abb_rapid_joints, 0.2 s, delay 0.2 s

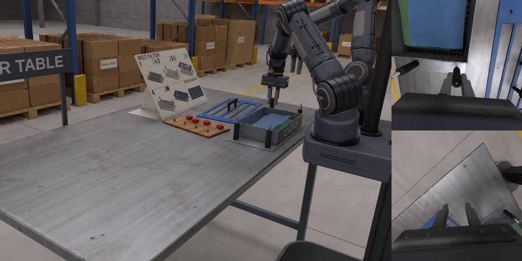R joints 17 10 -7 98 -19 65 -72, 389 -414 192, 0 0 -100, -82 57 0, 38. L joints -41 60 10 80 -26 59 -26, 400 -160 81, 0 0 -100, 100 0 0, 19. Torso joints 540. Base. Camera -144 1409 491, 49 -81 -33, -85 -53 5
T_ROB_R: MoveAbsJ [16.6,9.8,-7.4,98.2,-18.7,64.7,-71.8], vmax, fine, tool0;
T_ROB_R: g_MoveTo 37.9;
T_ROB_L: MoveAbsJ [-40.7,59.5,9.7,80.1,-25.8,58.7,-26.2], vmax, fine, tool0;
T_ROB_L: g_MoveTo 18.9;
Set_torso [540.0];
Set_base [0.0,0.0,0.0];

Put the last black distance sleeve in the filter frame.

T_ROB_L: MoveAbsJ [-40.6,60.5,9.3,80.5,-26.2,57.3,-25.9], vmax, fine, tool0;
T_ROB_L: g_MoveTo 8.9;
Set_base [-0.1,0.0,0.0];
